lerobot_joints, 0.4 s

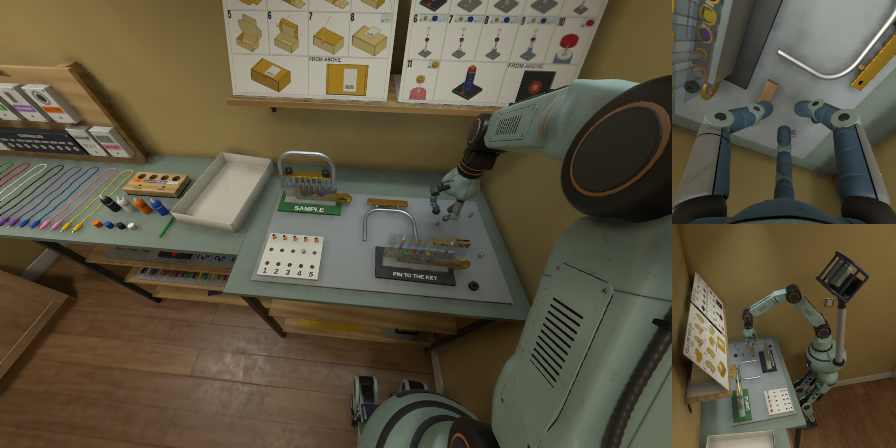R joints 7 25 91 2 57 -7, 512 -64 152, -1 1 -100, 100 -3 -1, 30, tips 0 -23 146, 20 11 146, -19 11 146. Torso joints 274. Base. Camera 47 217 665, 60 6 -80, 10 -100 0
{"j1.pos": 7.4, "j2.pos": 25.0, "j3.pos": 90.6, "j4.pos": 2.1, "j5.pos": 57.1, "j6.pos": -7.0, "grip.pos": 21, "thumb_x.pos": 0.0, "thumb_y.pos": -23.2, "thumb_z.pos": 146.1, "index_x.pos": 19.7, "index_y.pos": 11.3, "index_z.pos": 146.1, "middle_x.pos": -19.3, "middle_y.pos": 11.4, "middle_z.pos": 146.2, "t1.pos": 273.7, "forward.pos": 0.0, "left.pos": 0.0, "turn_left.pos": 0.0}

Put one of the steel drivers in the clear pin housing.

{"j1.pos": 9.5, "j2.pos": 38.0, "j3.pos": 80.5, "j4.pos": 1.6, "j5.pos": 53.1, "j6.pos": -9.0, "grip.pos": 13, "thumb_x.pos": 0.0, "thumb_y.pos": -18.6, "thumb_z.pos": 145.8, "index_x.pos": 16.4, "index_y.pos": 9.5, "index_z.pos": 145.3, "middle_x.pos": -15.4, "middle_y.pos": 9.3, "middle_z.pos": 145.4, "t1.pos": 273.7, "forward.pos": 0.0, "left.pos": 0.1, "turn_left.pos": 0.0}
